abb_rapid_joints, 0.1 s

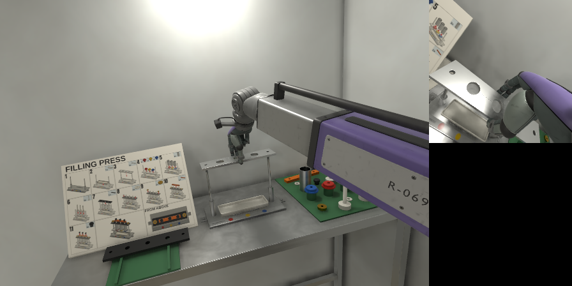R joints -16 101 151 -9 -66 15, 755 194 1071, -1 0 -100, 100 4 -1, 51, tips 15 13 122, 24 79 123, 6 79 123, -8 28 65, -17 31 57. Torso joints 650. Base. Camera 8 356 1366, 95 -12 -29, -16 -98 -14
MoveAbsJ [-16.1,101.2,150.6,-8.8,-65.5,15.0], vmax, fine, tool0;
g_MoveTo 50.5;
Set_thumb [14.9,13.5,122.2];
Set_index [23.7,78.9,123.1];
Set_middle [6.4,79.1,122.8];
Set_ring [-7.7,28.2,65.0];
Set_little [-16.9,31.1,56.8];
Set_torso [650.1];
Set_base [0.0,0.0,0.0];

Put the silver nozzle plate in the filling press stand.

MoveAbsJ [-16.2,100.7,149.2,-8.8,-64.9,15.1], vmax, fine, tool0;
g_MoveTo 35.6;
Set_thumb [16.3,36.5,116.9];
Set_index [22.5,65.4,121.8];
Set_middle [6.2,66.4,119.7];
Set_ring [-7.8,28.2,63.8];
Set_little [-16.3,30.8,57.8];
Set_base [0.0,-0.1,0.0];
